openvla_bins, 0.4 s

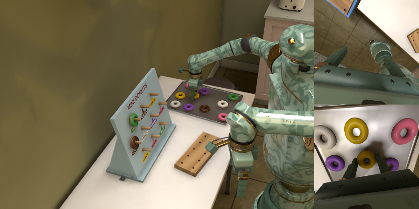R 200 -52 2153, 1 80 61, 31 -58 75, 53. L 228 205 1126, 4 80 60, -1 -60 80, 110. Base. Camera 1279, -4 -80 -60

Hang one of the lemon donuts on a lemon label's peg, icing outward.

108 139 72 142 108 159 122 128 128 128 128 128 128 255 128 128 128
